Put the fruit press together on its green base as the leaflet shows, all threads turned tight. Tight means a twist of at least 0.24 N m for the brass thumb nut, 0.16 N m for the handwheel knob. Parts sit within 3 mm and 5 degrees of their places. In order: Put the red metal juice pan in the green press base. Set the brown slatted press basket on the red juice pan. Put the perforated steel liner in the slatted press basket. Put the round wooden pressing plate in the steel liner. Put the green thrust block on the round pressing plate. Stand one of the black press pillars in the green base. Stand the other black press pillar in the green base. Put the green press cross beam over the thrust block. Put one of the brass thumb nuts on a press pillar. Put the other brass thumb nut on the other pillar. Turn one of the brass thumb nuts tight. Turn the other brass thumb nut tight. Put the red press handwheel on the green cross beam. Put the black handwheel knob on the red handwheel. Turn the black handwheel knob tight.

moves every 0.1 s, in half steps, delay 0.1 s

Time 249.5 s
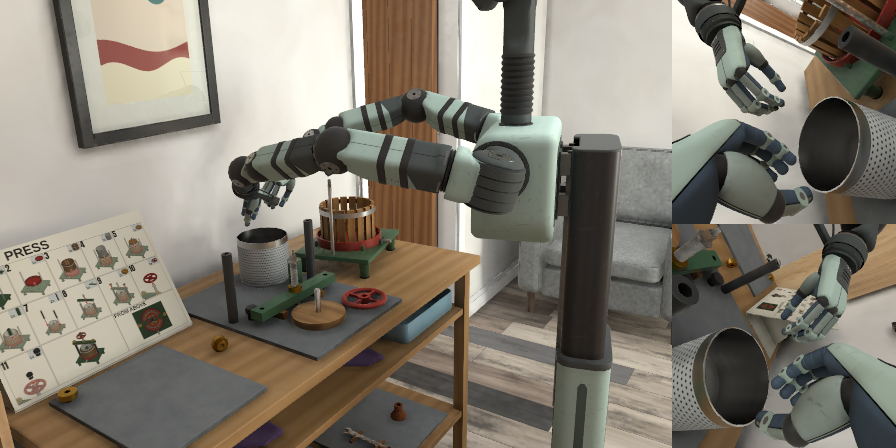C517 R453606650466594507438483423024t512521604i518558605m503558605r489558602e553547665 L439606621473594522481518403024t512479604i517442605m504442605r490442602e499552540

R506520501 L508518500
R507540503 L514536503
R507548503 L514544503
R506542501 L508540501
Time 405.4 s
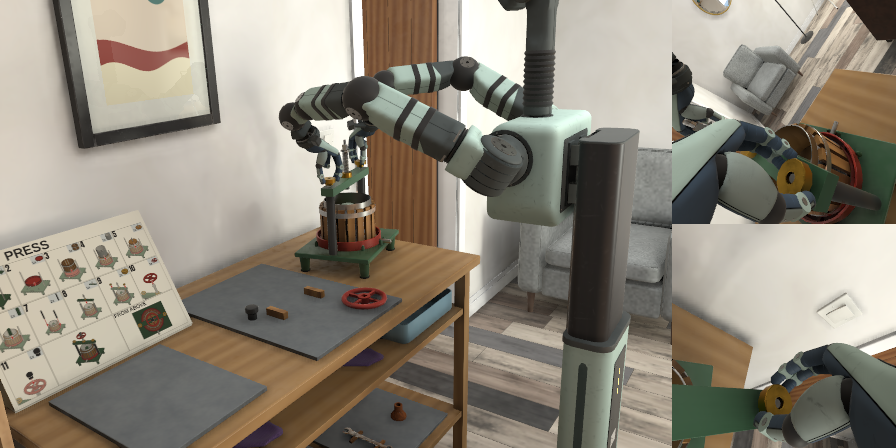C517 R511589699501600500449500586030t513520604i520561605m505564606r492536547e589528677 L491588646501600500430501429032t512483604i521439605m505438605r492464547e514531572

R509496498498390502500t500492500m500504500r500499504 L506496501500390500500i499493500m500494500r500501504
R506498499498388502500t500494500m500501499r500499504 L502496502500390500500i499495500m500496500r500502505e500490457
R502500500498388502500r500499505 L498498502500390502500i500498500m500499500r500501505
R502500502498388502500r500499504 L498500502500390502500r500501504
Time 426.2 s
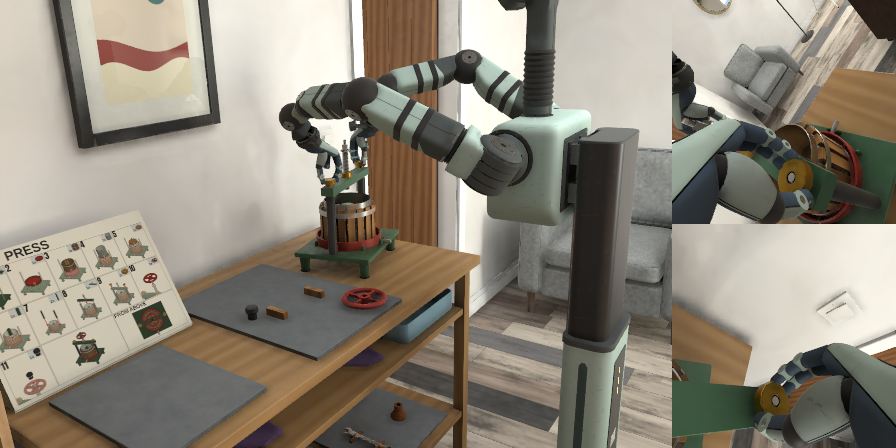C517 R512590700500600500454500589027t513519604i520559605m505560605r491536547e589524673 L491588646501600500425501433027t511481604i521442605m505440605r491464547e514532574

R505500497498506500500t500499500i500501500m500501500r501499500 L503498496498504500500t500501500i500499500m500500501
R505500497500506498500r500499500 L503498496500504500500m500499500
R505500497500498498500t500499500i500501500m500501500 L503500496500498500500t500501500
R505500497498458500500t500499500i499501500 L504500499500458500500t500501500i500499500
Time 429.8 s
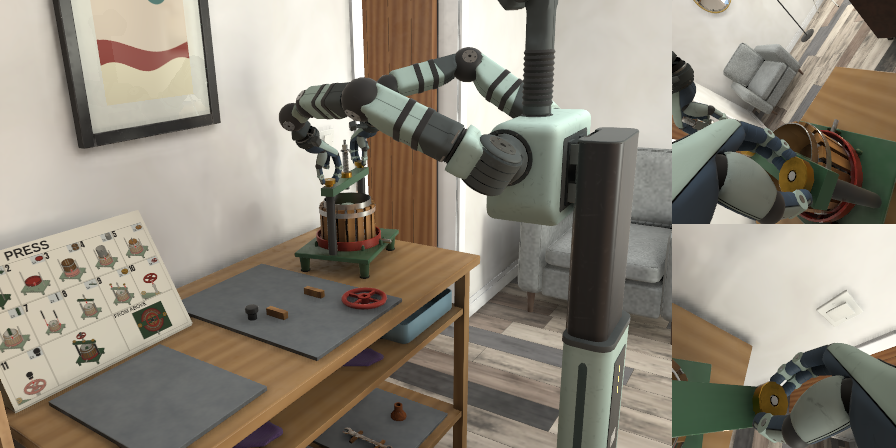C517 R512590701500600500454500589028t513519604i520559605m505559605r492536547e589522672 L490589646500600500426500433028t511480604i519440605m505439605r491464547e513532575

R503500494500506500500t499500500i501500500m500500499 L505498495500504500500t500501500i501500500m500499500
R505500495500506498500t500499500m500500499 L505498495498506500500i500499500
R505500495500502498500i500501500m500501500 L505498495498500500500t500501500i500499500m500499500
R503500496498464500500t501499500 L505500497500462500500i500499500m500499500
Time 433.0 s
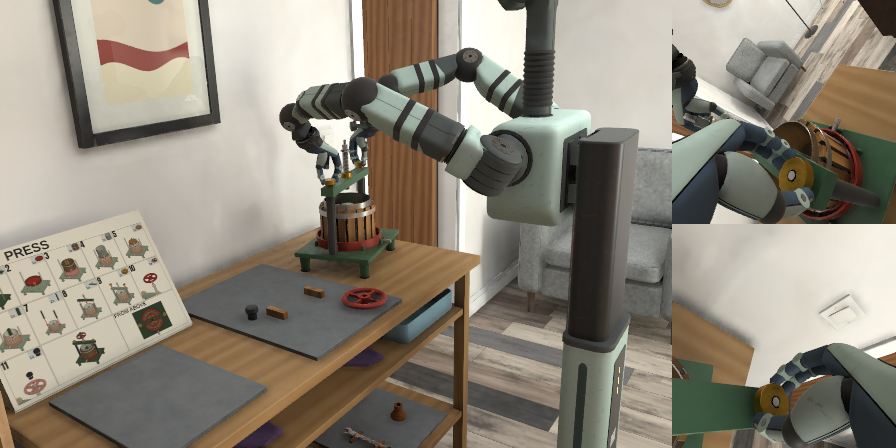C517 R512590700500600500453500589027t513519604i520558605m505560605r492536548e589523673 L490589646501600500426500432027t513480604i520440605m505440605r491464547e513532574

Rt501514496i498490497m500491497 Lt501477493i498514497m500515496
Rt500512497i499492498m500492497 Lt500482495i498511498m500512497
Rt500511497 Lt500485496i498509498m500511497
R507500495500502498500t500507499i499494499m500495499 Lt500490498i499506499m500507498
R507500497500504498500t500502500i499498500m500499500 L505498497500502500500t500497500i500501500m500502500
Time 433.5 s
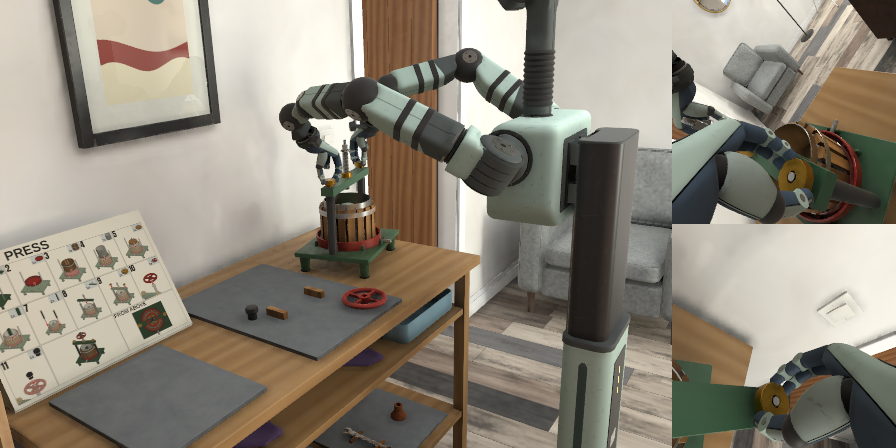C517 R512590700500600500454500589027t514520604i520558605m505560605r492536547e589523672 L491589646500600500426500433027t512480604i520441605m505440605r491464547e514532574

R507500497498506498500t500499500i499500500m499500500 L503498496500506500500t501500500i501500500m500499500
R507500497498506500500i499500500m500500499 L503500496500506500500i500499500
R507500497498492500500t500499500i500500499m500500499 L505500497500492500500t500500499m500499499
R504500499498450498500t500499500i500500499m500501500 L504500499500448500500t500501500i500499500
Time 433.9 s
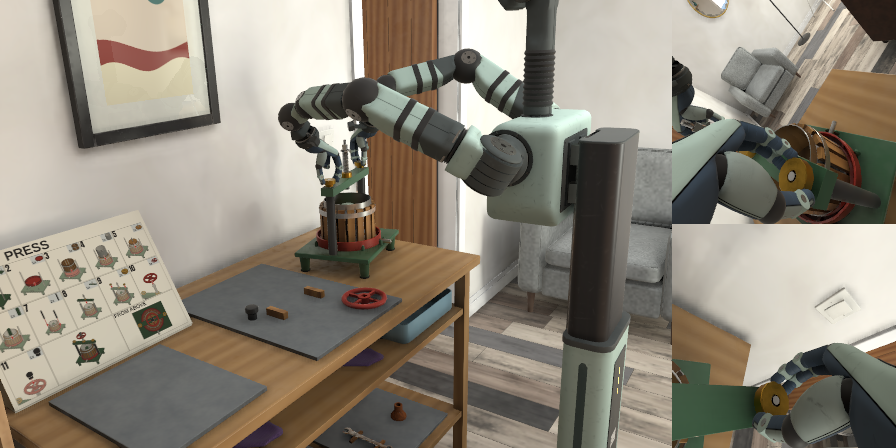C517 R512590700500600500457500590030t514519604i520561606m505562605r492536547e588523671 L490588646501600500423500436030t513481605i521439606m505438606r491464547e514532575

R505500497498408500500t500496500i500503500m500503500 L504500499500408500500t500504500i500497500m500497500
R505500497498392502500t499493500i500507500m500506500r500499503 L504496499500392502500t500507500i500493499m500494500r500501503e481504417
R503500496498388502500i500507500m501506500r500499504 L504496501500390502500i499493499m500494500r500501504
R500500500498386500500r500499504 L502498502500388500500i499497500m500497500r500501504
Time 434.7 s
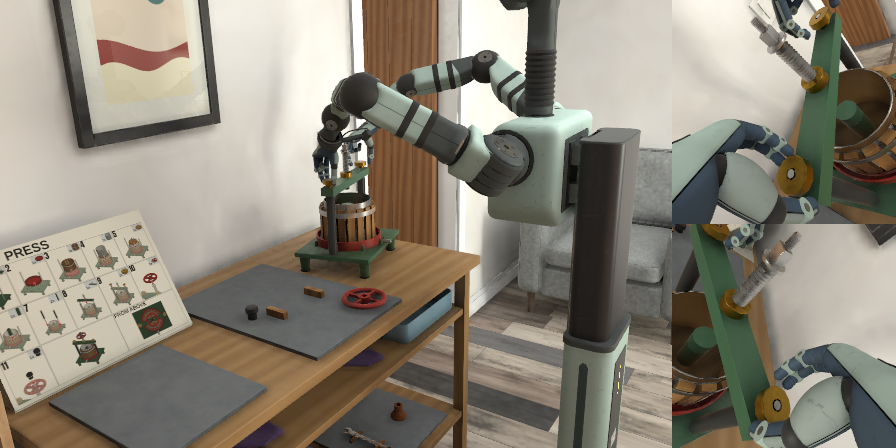C517 R512590700501600501403501475044t513511604i520568605m506568605r492534554e604527691 L490589646501600499550499413044t512488604i520432605m505432605r491466554e513527559

R504500499498406502500t500505500i500495500 L500498500500406502500m500505500
R504500499500442500500t500499500i500495500m500495500 L500498498500444502500t500496500i500505500m500505500
R503500496500482500500t499499500i500495500m500495500 Lt500497500i500505500m500505500
R501498492500504500500t499499500i500498500m500498500 L503498494500502500500t501498500i500501500m500501500
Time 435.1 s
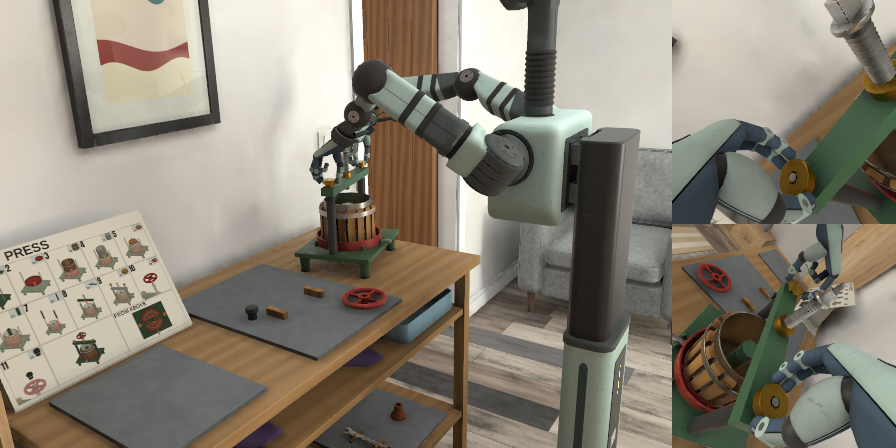C517 R512590700500600500436500424036t513515604i520563605m506564605r492534555e593538689 L490589647500600500590500457035t512484604i520437605m505437605r491466556e519523574

R503496493500512500500t500511498i499496499m499496499 L503498494500512500500t502485497i499506499m500506498r500500498
R503498496500530500500t502526494i499490498m499490497r500500498 L502498498500530500500t503472492i499512497m500511496
R503500496500548500500t504537486i498483495m499484494 L502500500500546500500m500512496r500500497
R501498494500554500500t505538484i498483494m500483493r500500498 L502498498500554498500t502474491i499512496
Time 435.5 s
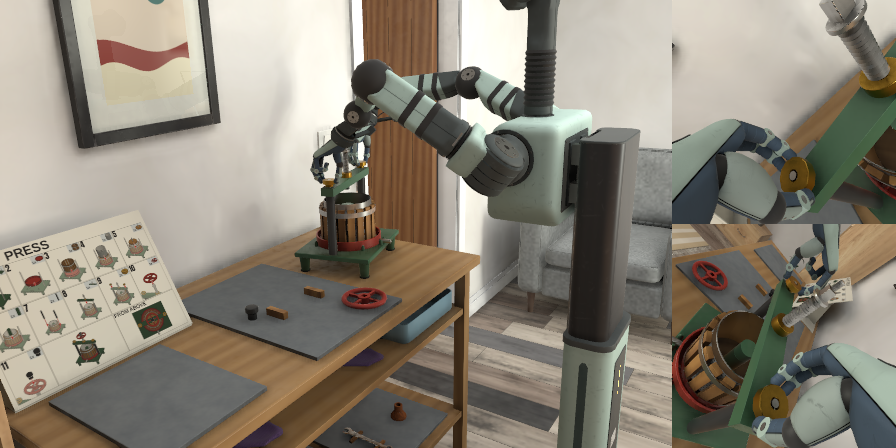C517 R513590700500600500430500429029t512517604i520558605m505560605r492534555e595535690 L490589646500600500587500450028t513481604i520441605m505441604r491466554e518523571

R501498494500558498500t505536485i498483494m500483493r500500498e529476506 L502498498500560498500r500500498
R501498494502576498500t506531488i498485495m500485494r500500498 L502500498500576498500t503476492i498511497r500500498
R501498494502594498500t506526492i498489497m499488496r500500498 L504500499500592498500t503478493m499510497r500500498e474536456
R503498494502602500500t507519495i498492498m499491497r500500498 L505500497500600500500t503481494i499509498m500508497r500500498
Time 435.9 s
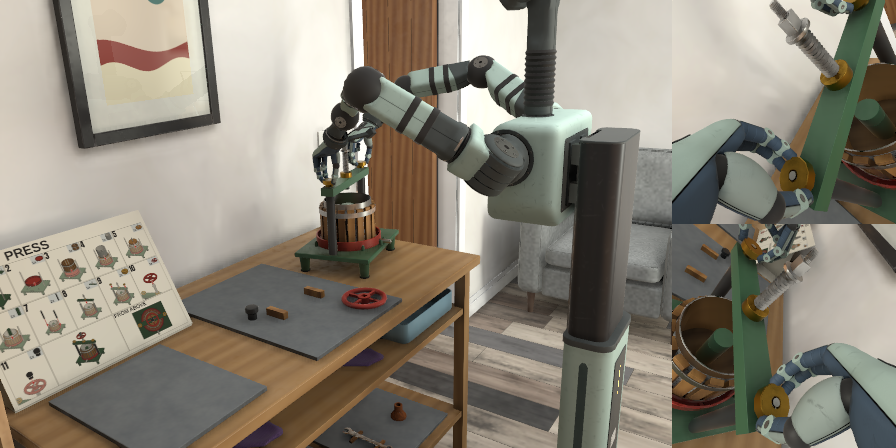C517 R512590700501600500405501469027t509519604i520557605m506559605r492534552e604528691 L490589646501600500555499416027t512480604i520441605m505441605r491466552e513527560

R503500496502604500500t507514497i499495499m499494498r500500498 L505500497502604500500t502484495i499508498m500507497r500500498
R505500497502604500500t506510498i499496499m500495499r500500498e461484458 L505500497500604500500t502486496i500507498m500506498r500499498
R505500497502604500500t504507499i500497500m500496500r500500498 L505500497500604500500t501488497r500499498
R505500497500604498500i499495499m500495499r500501498 L505500495500604500500t501485496i499509498m500507498
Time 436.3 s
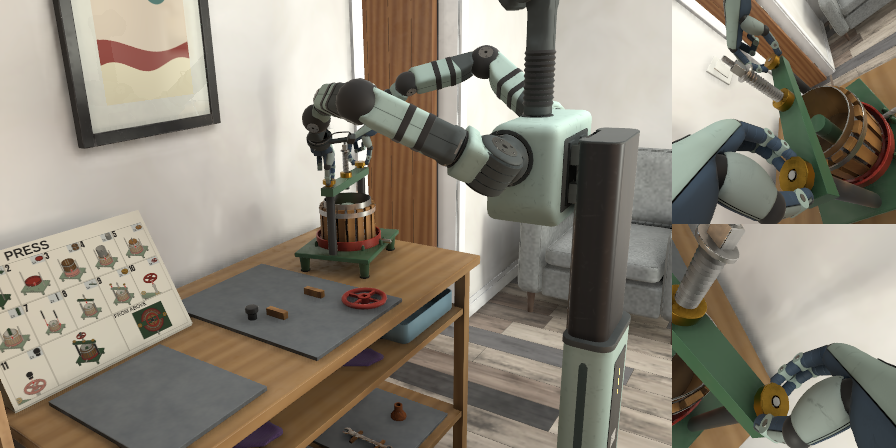C517 R512590700500600500409500542029t512518604i520559605m505560605r492534549e603522686 L490589646500600500482500402028t512480604i519440605m505440604r491466549e510531559

R505500497500598498500t503512498i499492499m500493498 L505498495500596500500t501481495i499510498m500509498r500499499
R505500495502564500500t502515497i499490498m500491497 L505498495500562500500t502479493i499512497m500510496r500499499
R505500493502524500500r499501499 Lt503478493
Ri499492498 L507498495498504500500t503476492i499515496m500513496
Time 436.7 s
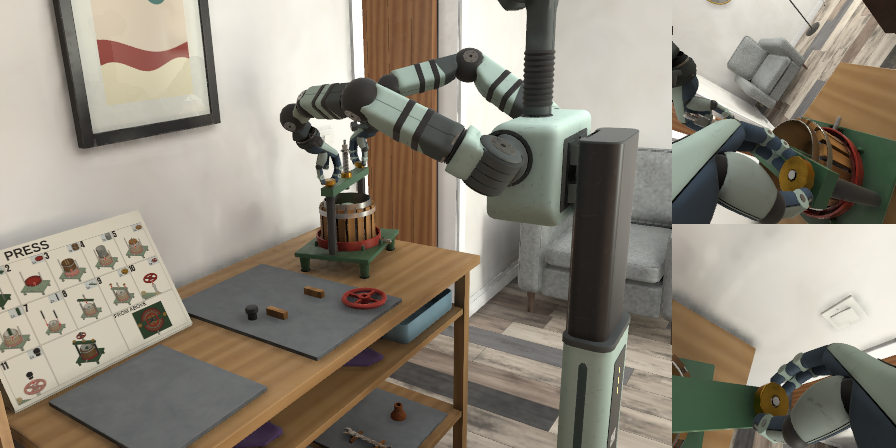C517 R512590700500600500452500588028t513518604i520559605m505560605r492535548e589523673 L490589646500600500427500432027t512480604i520440605m504440605r491464548e513532574

Rt503513497i499493498m500492497
Rt503511498m500493498
R505500495t502508499i499495499m500495499 Lt502482495i498510498m501509497
R505500495500504500500t500503500i500498500m500498500 L505498493500502500500t501494499i499503500m500503499
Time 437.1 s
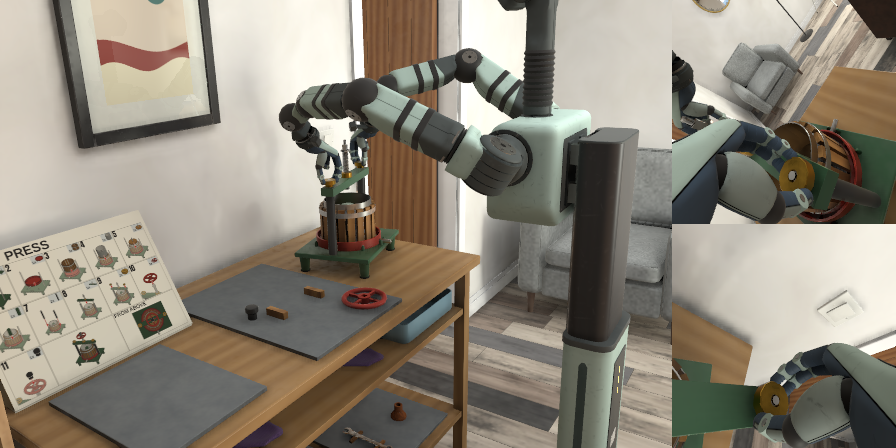C517 R512590700500600500454500589028t513519604i520559605m505560605r491536547e589523672 L490589646500600500425500433027t512480604i520441605m504441605r491464547e514532575

R505500495500506500500t499500500i500500501m500500499 L505498493500504500500t501500500i500499500m500499500
R505500495500506498500t500499500i500501500m500501500 L505498493500506500500t500501500
R505500495500498498500 L505498495500498500500i500500499
R505500497498460500500t500499500m500501500 L505500497500456500500t501501500i500499500m500500499
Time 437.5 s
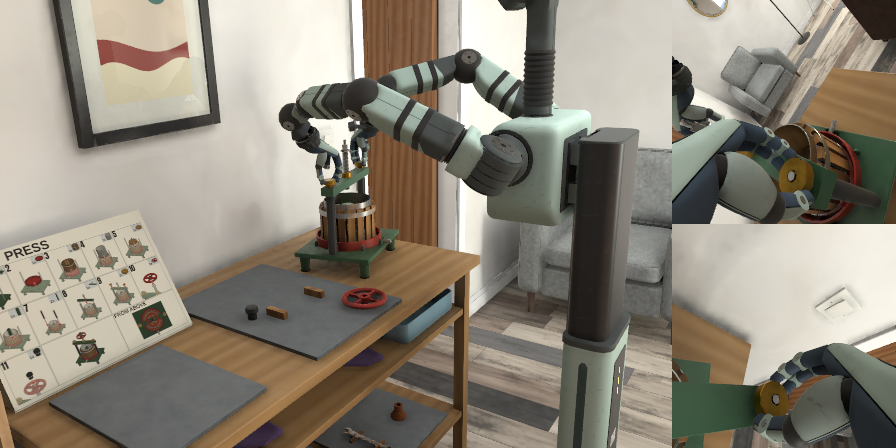C517 R512590700500600500457500590031t512518605i521561606m505562605r491536547e588524671 L490589646500600500423500436031t511482604i520439605m504439605r491464547e514532576

R505500497498416502500t500497500i500502500m500502500 L505500497498412500500t501503500i500497500m500498500
R505498497498394502500t500494500i499507500m500506500r500499502 L507498497500392500500t501507500i500494500m500494500r500501502
R505496497498390502500i499507499m500506499r500499504 L506496501500388500500i500494500m501493500r500501504e485508430
R500498500498388502500i499504500m500504500r500500505 L502496502500388500500t500504500i500497500m501495500r500501504
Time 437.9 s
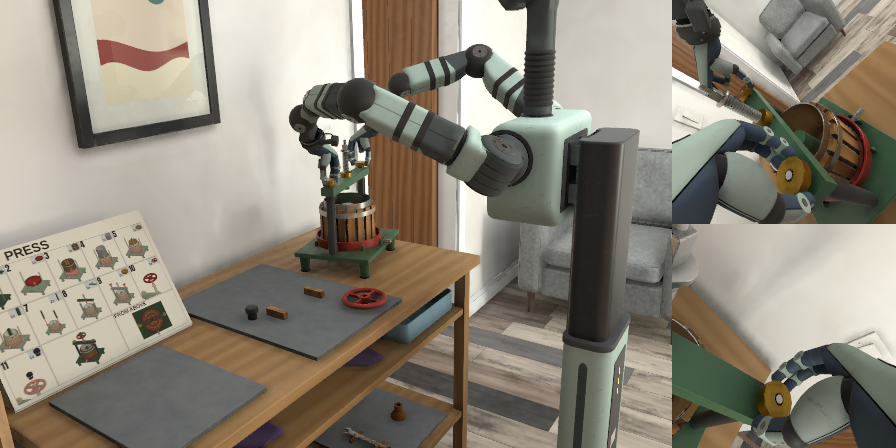C517 R513590700501600500419501558037t513515605i521564606m505565606r491536547e599521682 L491589646500600500465500406037t512485604i520436605m504436605r491464548e511531562

R497500504498390502500i500500499m501500500r501499505 L497500504500392502500m501499500r500501505
R499502504498390502500i500499500r501499504 L497500504502392502500r500501504
R502500502498390502500t500503500i500499500r500499504 L500498502502392502500t501497500i500502500r500501504
R504498501500394502500t500505500i500496501m500496500 L502496500502394502500t501495500i500505500m500504500r500500502
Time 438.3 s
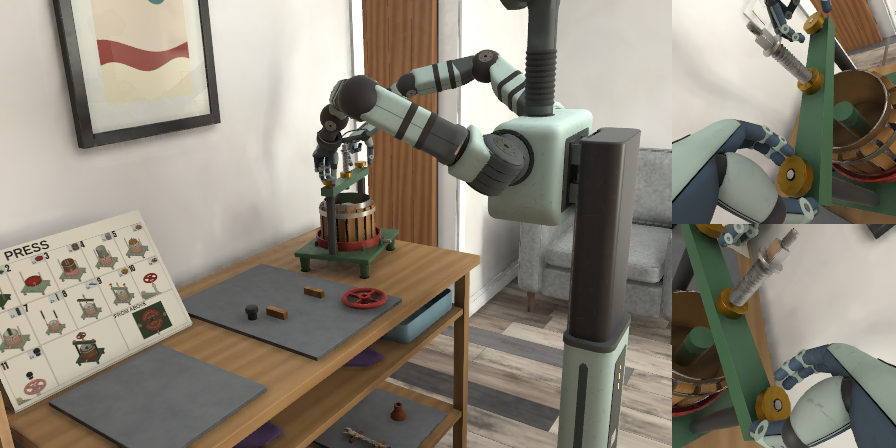C517 R512590700501600500402501480044t513512605i520568605m505568605r492534553e604527691 L490590646501600500545499411044t512489604i520433605m505432605r491466553e512529558

R504498499500400502500i500495500m500495500 L502496500500400502500m500507500e537482597
R505498497500434500500t500505500i500495500m500495500 L500498500500434500500t500496500i500505500m500504500
R503500496t500499500i500494500m500495500 Lt500496500i500504500m500504500
R501498494500502500500t500501500i500499500m500499500 L501500494500500500500t500500501i500504500m500504500
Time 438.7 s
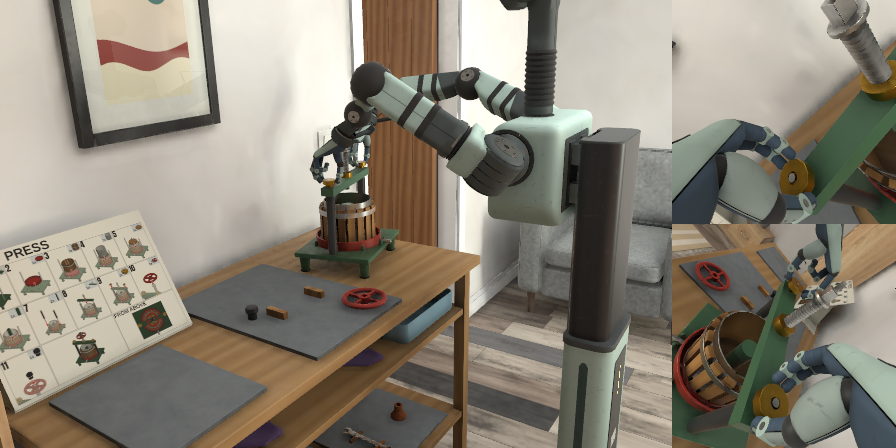C517 R513590700500600501437500423035t513516605i520563605m506564605r491534556e593537689 L490589647500600501591500459034t513484604i520438605m505437605r491466555e518524574

R503498493500510500500t501513497i499495499m499495498r500500498 L503498493500510500500t501493499i499501500m500503500
R503498494500526500500t502526492i499490497m499489496 L503498494500526500500t501480495i499507498m500507497r500500498
R501498496500544500500t504537485i498483495m499484494r500500497 L502500498500544500500t503469489i498513496m499513495
R501498494500554500500t504533486i499486495 L500498498500554500500t502470489i499515496m499514495r500500497
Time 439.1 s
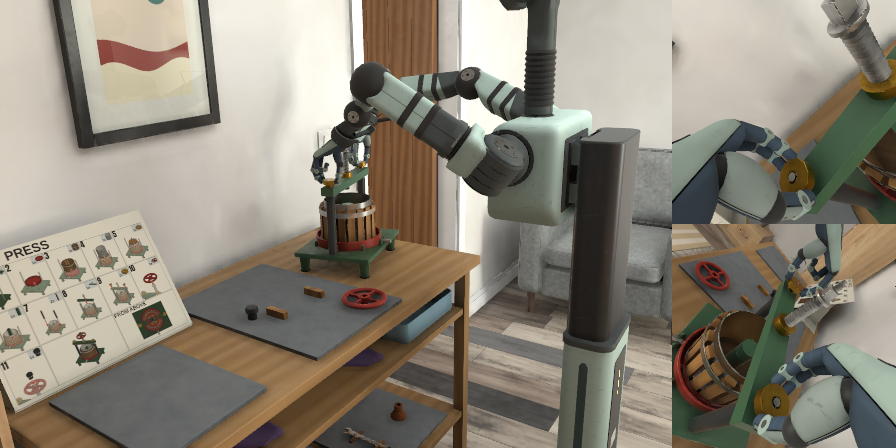C517 R513590700500600501431500428028t512519604i519559605m505559604r491534554e595536690 L490589647500600500588500452029t514481604i520440605m505440605r491466555e517525571

R499498494500558500500t503532488i498485496m500485495r500500498 L501498496500556500500t502469488i499515496m500514495
R499498494500572498500t503528490i499487497m500486496r500500498e531476506 L501498496500570500500t501472489i499513496m500513495r500500498
R501498494502590498500t503524492i499490498m500489497r500500498 L503500496500590498500t501475491i498511497m500511496r500500498
R503498496502600498500t503518495i499494499m500492498r500500498 L503500496500600498500t500481494i498507498m500508497r500500498
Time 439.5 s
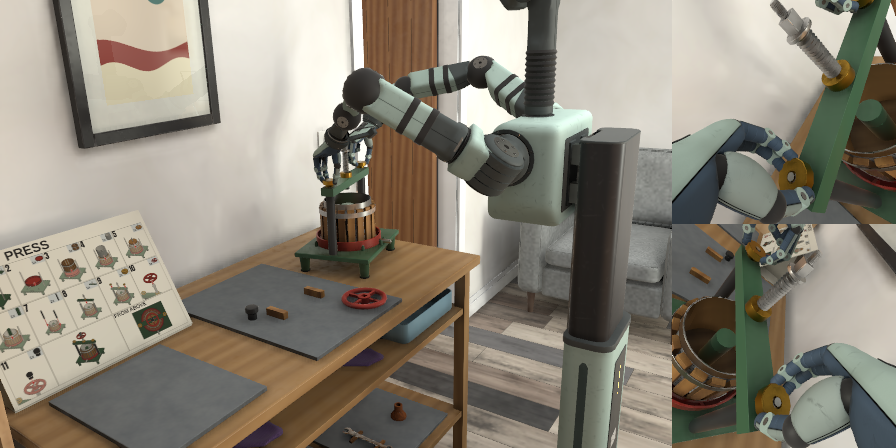C517 R513590700500600500406500465026t512520604i520557605m505559605r491534552e603529692 L491589647500600500558500418026t514480604i520442605m505441604r491466552e513528560

R503498496502604500500t503513497i499496499m500495498r500501498 L501498496500602500500t499487496i499504499m501505498r500500498
R505498497502604500500t503509498i499498499m500496499r500501498 L501500496500604500500t498491498i500503500m501503499r500499498e491522527
R504500499502604500500t503506499i500498499m500497499r500501498 L503500496500604500500t498493498i500504499r500499498
R504500499502604498500t502504499 L503500496500604500500t498489497i499506498m500506498r500499498
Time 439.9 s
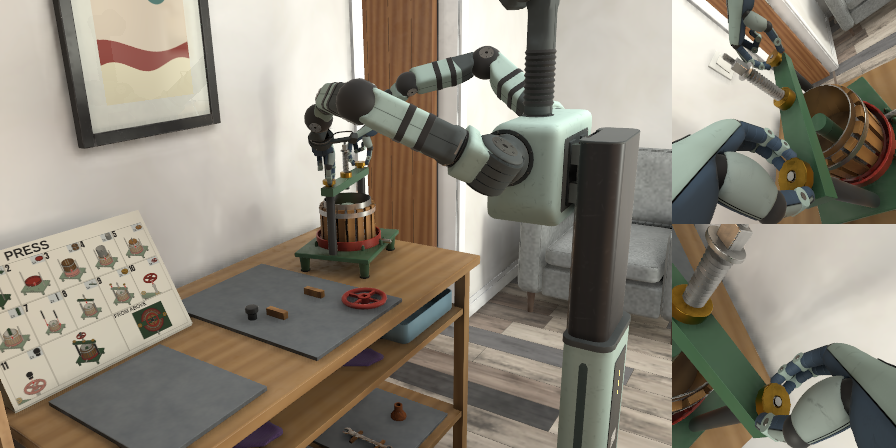C517 R512590700500600500408500538028t512520604i520560605m505561605r491535549e603522687 L491589646500600500486500401028t514480604i520440605m505440604r491466549e510532558

R504500499502602498500t501507499i499495499m500493498 L503498494500600500500t499485496i499508498m500508497
R507500497500570500500t501514497i499492498m500490497 L503498494500568500500t500480494i499511497m500511496r500499499
R507498495500532500500t502522493i498488497m500487496 Lt501476492i499513497m500513495r500499499
L505496497i498513497
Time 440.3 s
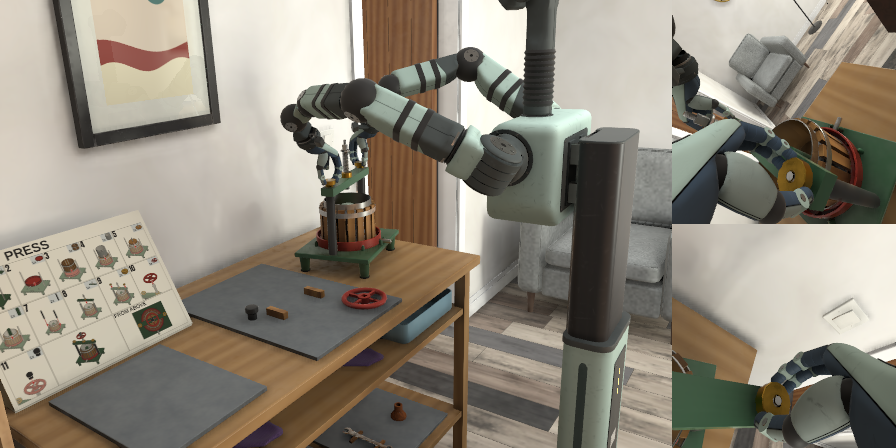C517 R512590700500600500451500587028t513520604i520559605m505561605r491535548e589523673 L490589646501600500427501431027t513479604i520441604m505439604r491465548e513532574

Rt502520494r500501499 L505496497500500500500t501474491i498515496m499516495
Rt501518495 Lt501475491
Rt501516496i499489498m500489497 Lt501478493i498513497m499514496
Rt501513497i499492499m500492498 Lt501482495i498510498m500510497
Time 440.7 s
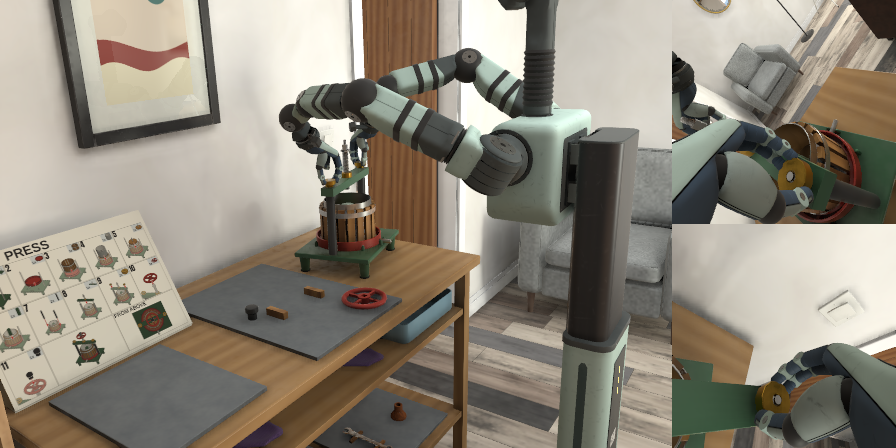C517 R512590700500600500454500589027t513521604i520560605m506561605r491536547e589523672 L491589646501600500425501433026t513480604i520442605m505440605r491464547e513532575

R507500497500502500500t500506499i499497499m500496499 L505498497500500500500t500492498i499504499m500504499
R507500497500506500500t499500500i499500500m499500500 L505498497500504500500t500499500i501500500m501500500
R507500497500508498500t500499500 L503498496500506500500t500501500i500499500m500499500
R507500497500504498500i499500500m500500499
R506500499500468500500t500499500i500500499m500500499e524502533 L505500497498468502500i500499500m500500499
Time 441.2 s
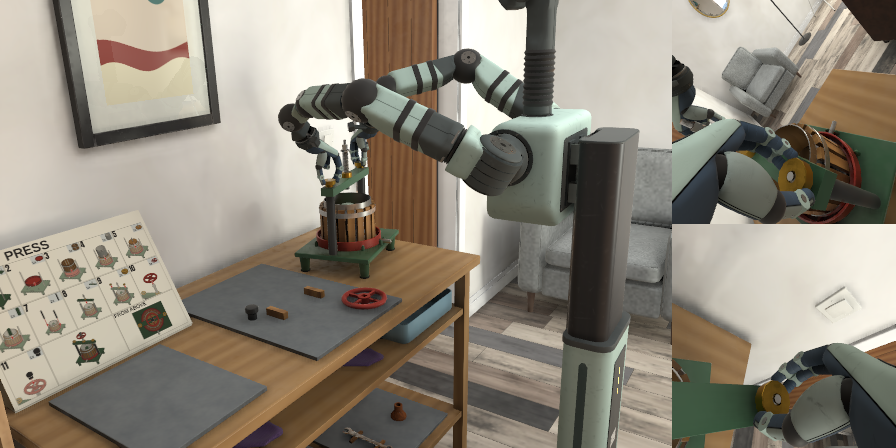C517 R512590700500600500457500590030t513520605i520562606m505563606r491536547e588523671 L490589646501600500424501435030t513481604i521440605m505438605r491464547e514533576

R506500499498422500500t500498500i500501500m500501500 L506500499498422502500t500502500i500498500m500499500
R506498499498396500500t500492500i500506500m500505500r500499502 L506498501500394502500t500507500i500494500m500494500r500501502
R502496498498388502500t499491500i500507500m501507500r500498505 L504498501502388500500t500507500i499493500m500493500r500501504
R499498496498388502500t499494500i500506500m501506500r500498506 L502498500502390500500i499496500r500501504
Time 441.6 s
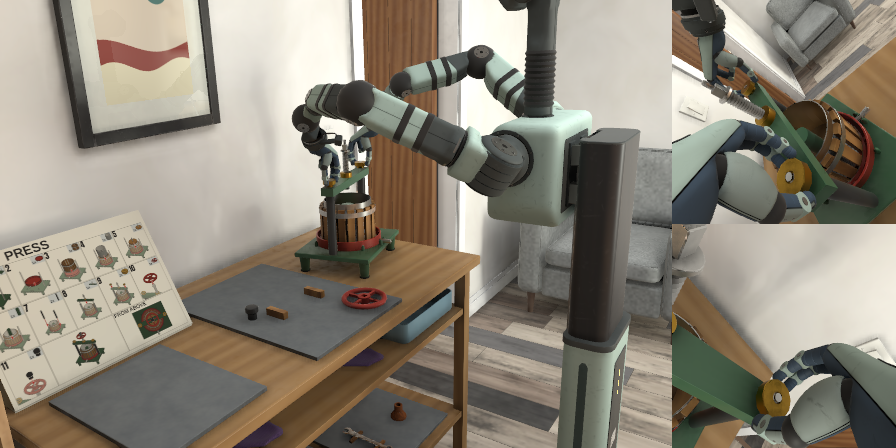C517 R513590700501600500415501553038t513515605i520566605m505567605r491536548e599522682 L491589646500600499472499404038t513485604i521435605m505434605r491465548e510533563

R500502500498390502500i500501500m500502500r500499505 L500498502500390500500m500499500r500501505
R500500502498390502500i500498500m500498500r500499504 L497498504500390500500m500502500r500501504e510482520
R502500502498388502500t500502500i500499500m500499500 L499498504502390502500t500498500i500501500m500501500r500501504
R504500501498392500500t500505500i500496500m500496500 L500498502500394502500t500495500i500504500m500503500
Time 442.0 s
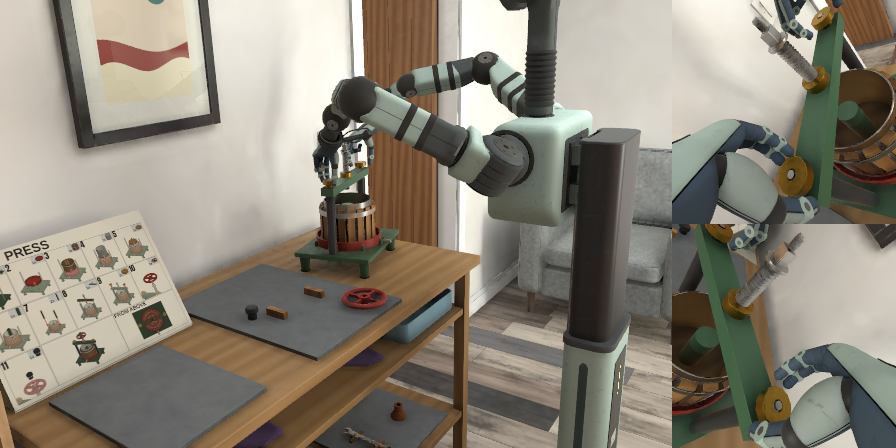C517 R512590700500600501404500473045t512511605i520568605m506569605r491534555e605527691 L491589646501600500551499414044t513488604i520433605m505432605r491466554e511530558

R504500501498398500500i500495500m500493500 L500498500500400502500i500505500m500506500
R502498498500426502500t500504500i500495500m500490500 L500498500500426502500t500496500i500505500m500506500
Rt500499500i500495500m500495500 Lt500496500i500505500m500505500e523486541
R503498493500498500500i500495500m500496500 L503498496500496500500t500501500i500504500m500505500
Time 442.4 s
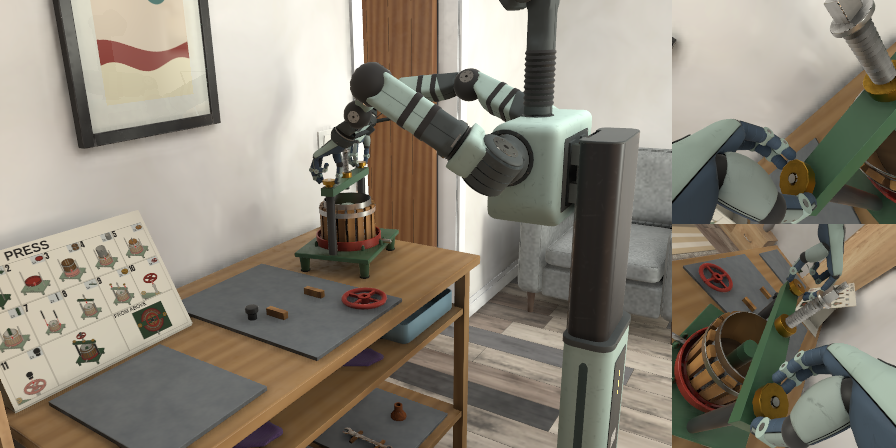C517 R512590701499600501438500422034t513515605i520563605m506561605r491533555e593537689 L490590647500600500591500460035t512485604i520438605m505437605r491466555e518525573

R503498493500508498500t500508499m500497499 L503498494500506500500t501496500i500502500m500501500
R503498494500522498500t501519496i499493498m499492497r500500498 L503500496500522500500t502483496i499506498m500506498r500500498
R503498496500540500500t502521495i499493498m499492497 L502500498500542500500t503472492i498512497m500511496
R503498496500552500500t503520495m500491497r500500497 L502498498500552500500i499512497r500500497
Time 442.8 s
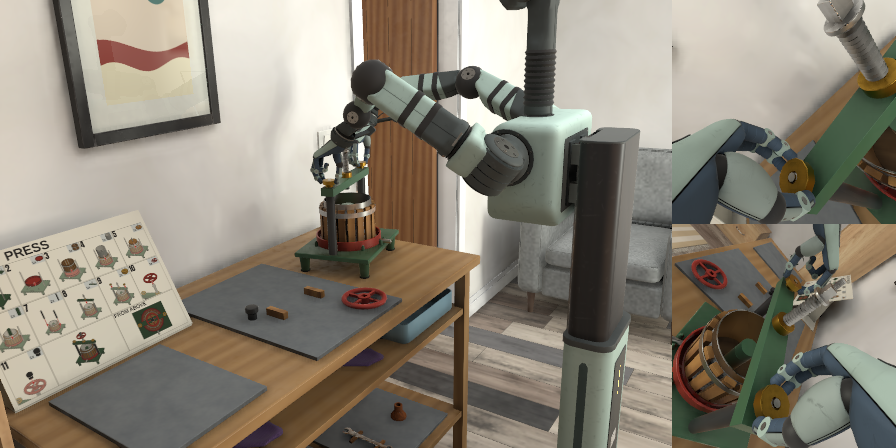C517 R513590700500600501429501429029t512517604i520558605m505559605r491533554e595536690 L490590647500600500586500450029t512482604i520441605m505440605r491466554e518523572

R503498494500556500500t503521494i499493498m500490496 L503498496502556500500t503473491i499513497m500512496
R501498494500568500500t504523493i499492498m500488496r500500498e533478508 L503498496500568498500i499513496r500500498
R503498494502588500500t505525493i499491498r500500498 L504498499500586498500t502476492i498512496m500510496r500500498
R503498494502600498500t505526491i499490497m500487495r500500498 L505500497500596500500t502479494i499510497m500509497r500500498
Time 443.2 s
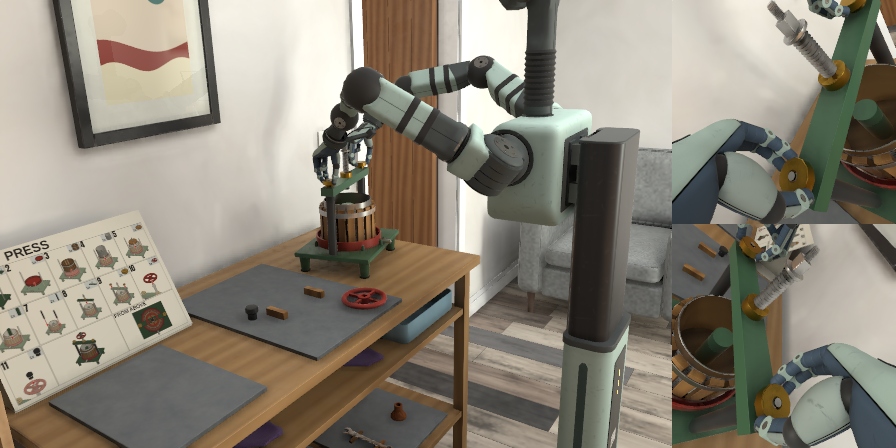C517 R512590700500600500408500462028t511518604i520558604m505559605r491533552e603529692 L490589647500600500560500420027t513481604i520441605m505440604r492466552e514526561

R503498494502604498500t505527491m500486495r500501498 L505498497500602500500t502482495i499507498m500507498r500500498
R505498495502604500500t505523493i499491497m500487495r500501498 L503498496500604500500t502485496m500506498r500499498
R505498497502604500500t505520494i499492498m499489496r500501498e450490452 L503498494500604500500t502486496r500499498
R505498497500604500500t504517495i499492498m499490497r500501498 L505500495500604500500t501487496i499507498r500499498
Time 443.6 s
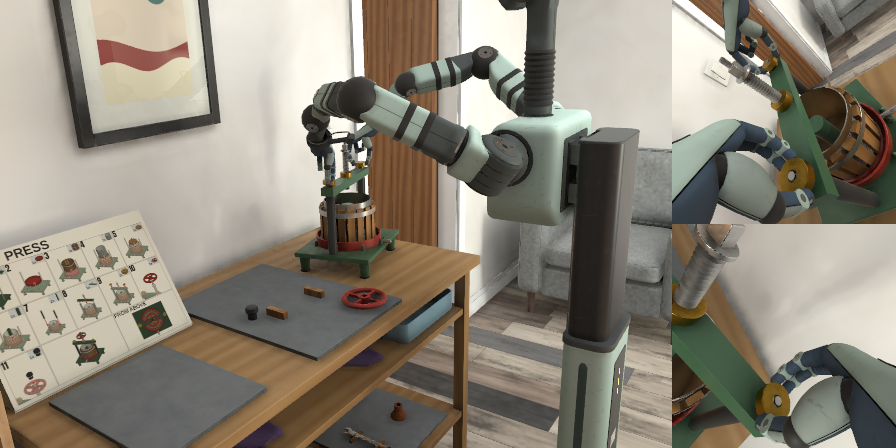C517 R512590700500600500410500544028t512519604i520559605m506561605r491534549e604523687 L490589646500600500480500402028t513481604i520440605m505440605r491466549e511530558

R507498497502604500500t503515496i498492498 L505498495500602498500t500486496i499509498m500507498
R507498495502578500500t502514497r500501499 L505498493500576498500t501480494i499511497m500510497r500499499
R505498495502538500500r500501499 L505496493500536500500t502476492i499513497m500512496
Rt502517496i499491498m500489496 Lt502475491i498514496r500499499
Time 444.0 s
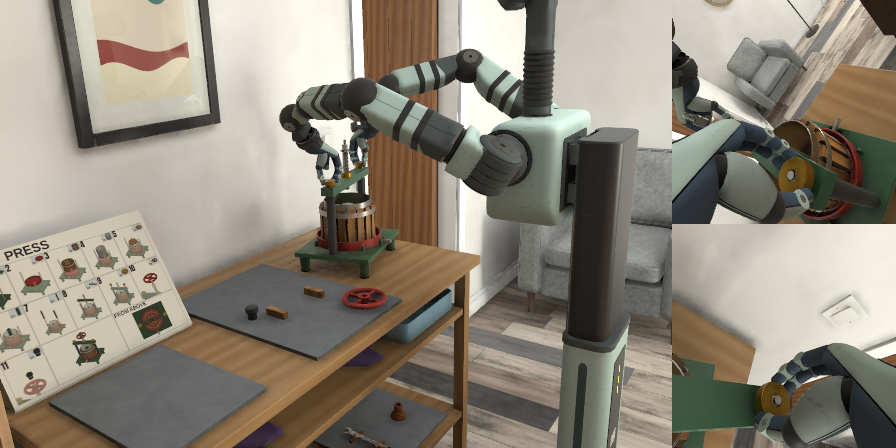C517 R512590700500600500453500588028t513519604i520560605m505560605r491536547e590523674 L490589646501600500426501432028t512480604i520440605m505440605r491465547e513532573

Rt502519495i499490498m500488496 Lt502476492
R507498495 Lt503478493i498513497
R507498495500502498500t501509498i499495499m500494498 L505498495500500500500t501489498i500506499m500506499
R507498495500506498500t500499500i499500500m500499500 L505498495500504500500t501500500i501500500m500501500
